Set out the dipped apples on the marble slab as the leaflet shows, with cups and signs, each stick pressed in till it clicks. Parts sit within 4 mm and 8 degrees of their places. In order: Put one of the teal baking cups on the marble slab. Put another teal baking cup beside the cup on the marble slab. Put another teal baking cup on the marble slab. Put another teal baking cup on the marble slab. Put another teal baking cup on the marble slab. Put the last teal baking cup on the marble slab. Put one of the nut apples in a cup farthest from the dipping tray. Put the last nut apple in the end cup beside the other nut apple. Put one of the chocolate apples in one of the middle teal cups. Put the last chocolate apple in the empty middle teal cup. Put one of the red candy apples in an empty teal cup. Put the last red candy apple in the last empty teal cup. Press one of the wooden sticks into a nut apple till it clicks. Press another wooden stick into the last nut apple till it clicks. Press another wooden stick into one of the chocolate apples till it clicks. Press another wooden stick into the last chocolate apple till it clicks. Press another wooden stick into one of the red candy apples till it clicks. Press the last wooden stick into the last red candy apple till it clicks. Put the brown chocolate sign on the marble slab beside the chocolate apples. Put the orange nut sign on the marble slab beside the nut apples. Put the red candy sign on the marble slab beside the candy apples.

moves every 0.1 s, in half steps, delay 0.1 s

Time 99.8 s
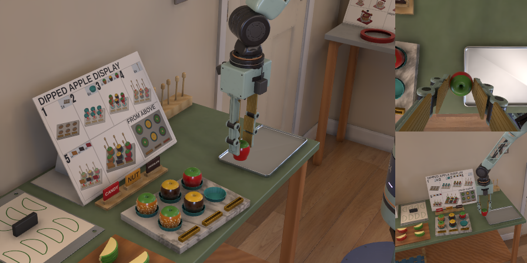C528 R536705624501600502566498575049e609532644

R452492400
R454492400
R456498401
R458504407
R466514429
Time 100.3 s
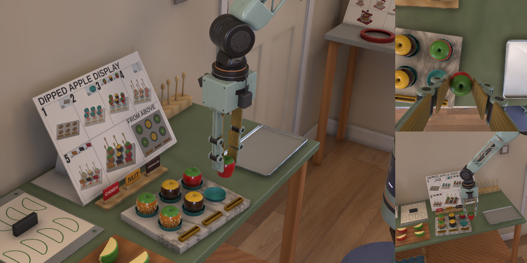C528 R524704597501600502566498575049e602540630

R477520454
R488516479
hold
hold
hold
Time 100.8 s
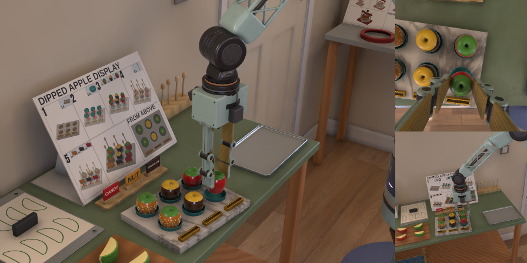C528 R520707589500600500566500575049e600543627

hold
R500510500
R500520500
R500526500
R500524500
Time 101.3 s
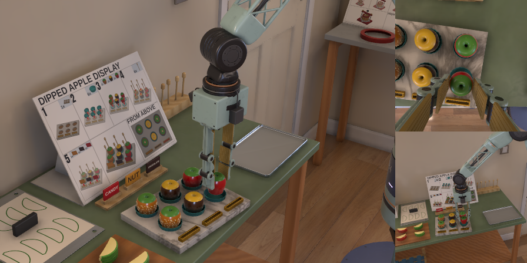C528 R520710589500600500566500575049e598545626

R500520500
R500514500500500500513
hold
hold
hold
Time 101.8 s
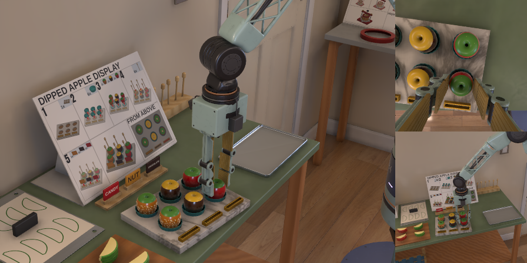C528 R520713589500600500566500575062e596546626

hold
hold
R500470500
R499438504500496502500
R496412520501486506500
R490410539502476509495
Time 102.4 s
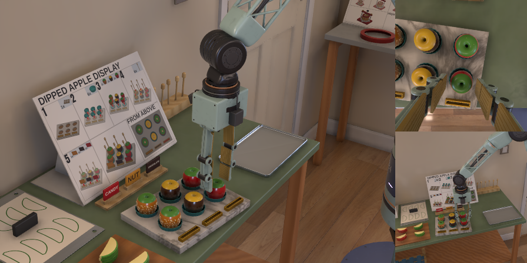C528 R520705590499600500565501576063e602540629

R484424566502470511500
R479446588501468513490
R476474603503468513500
R475486607503470513484
R473496609503470513500
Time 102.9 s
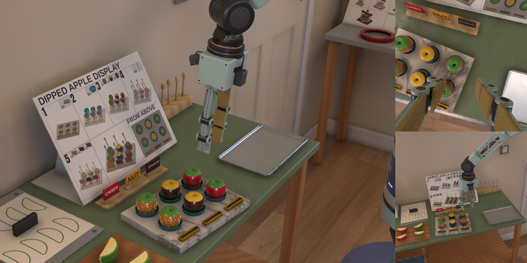C528 R515690610487599499540506591052e612530644

R472498611505470513494
R475498609505470513500
R475498609505470513494
R473498609505470513500
R471498608505470513494
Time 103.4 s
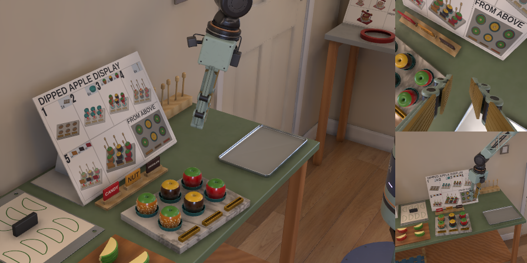C528 R508689639477597495512508599035e614527660

R472498604503472513500
R471498600503472513494
R467498597503474513500
R466498593505474513500
R464498593505474513500
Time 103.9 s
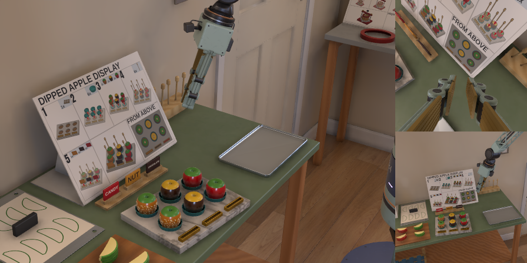C528 R500688666468594489484506599024e612527676

R458500591503474513500
R446498589503474513500
R432498580503472513497
R418498568503476513500
R407500552502488509500
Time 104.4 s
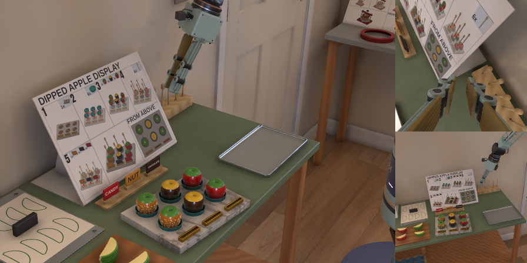C528 R486687689462591482459501591021e603534690

R413502533
R435514517
R463518509
R485510503
hold
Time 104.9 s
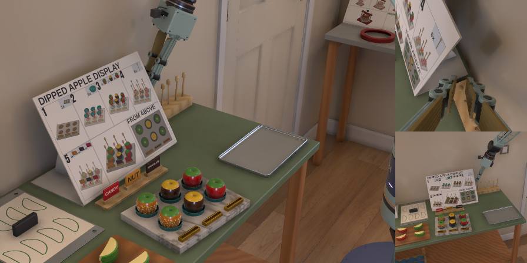C528 R469690696462590481456501590021e593542694

hold
R500500498500500502500
hold
hold
R502496500502484500500
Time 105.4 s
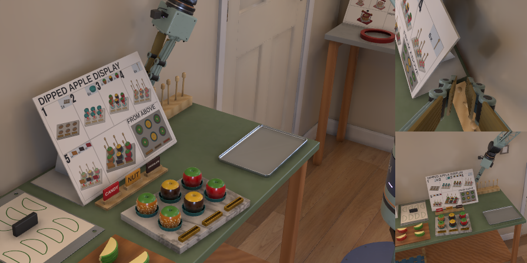C528 R469690696460590481456500590021e594541694

R505494503504470501500
R507500504502464502500
R505506503502466502500
R503506503500480502500
R500500500500492500500
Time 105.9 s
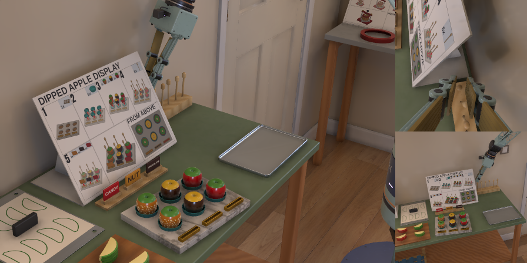C528 R470690697465590474435497576021e592543697

hold
hold
R500514500
R500528500498500500500
R500538500
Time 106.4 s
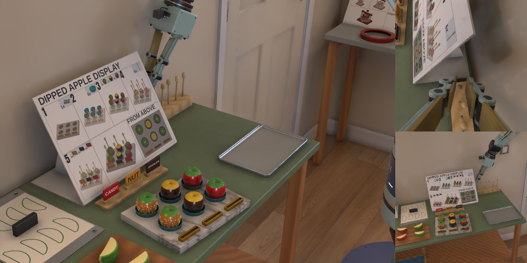C528 R471692697465590473434497575021e590545698

R500534500
R500526500
R500518500500500500479
R500510500
R500508500
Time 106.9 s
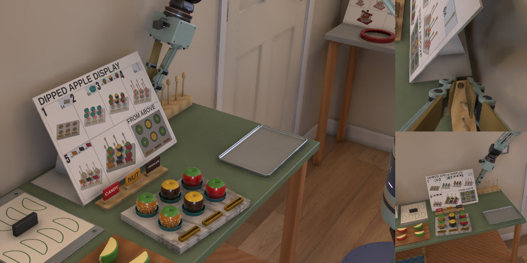C528 R470699697466590472433498575020e587548699

hold
hold
hold
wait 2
R502476500
R504448501
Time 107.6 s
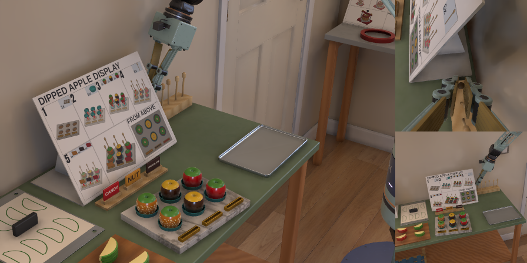C528 R470699697466590472433498575012e588547699

R508416502500504498500
R513404499500510498500
R533402491500520498500
R554416479500528498500
R573450462500532498500
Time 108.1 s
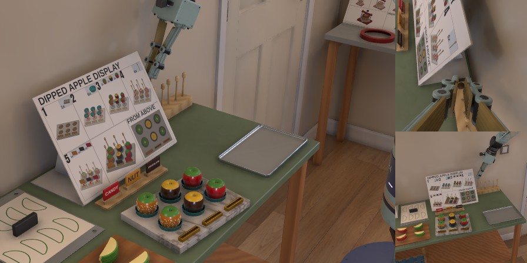C528 R477675695462590477445498583012e605533693

R581482446500532498500
R566502422501530496500
R543506405499530494500
R519508402499528494500
R507506409499524496500
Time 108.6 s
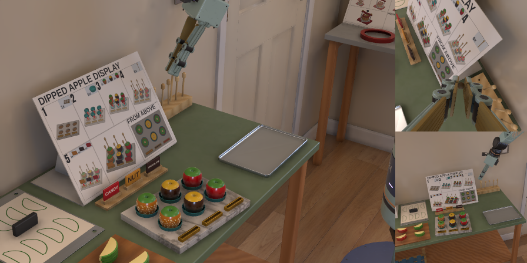C528 R491673677458590488469498595012e619523678

R500504414498522498500
R497506418498522498500
R495506419498522500500
R492504421498522500500
R492504421496522499500
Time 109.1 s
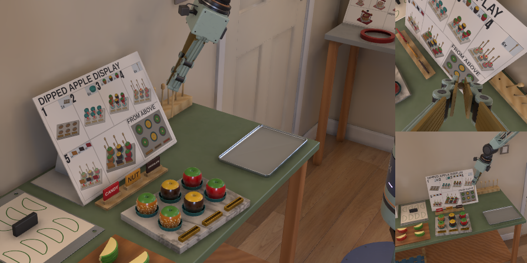C528 R491675655458591497489499599012e618524665

R491506418498524500500
R488508414498526500500
R485506405498528500500
R485506399498528500500
R484506392500530500500
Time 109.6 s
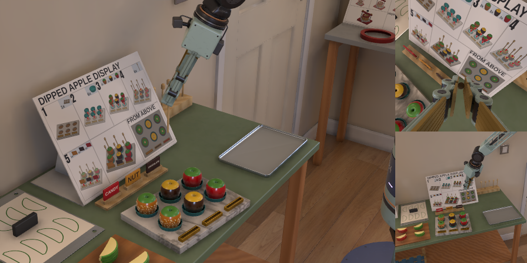C528 R488676632460591505513500599012e613529650

R481506390500530500500
R481508390498530500500
R482508392498530502500
R482508392498532502500
R482508392498528502500
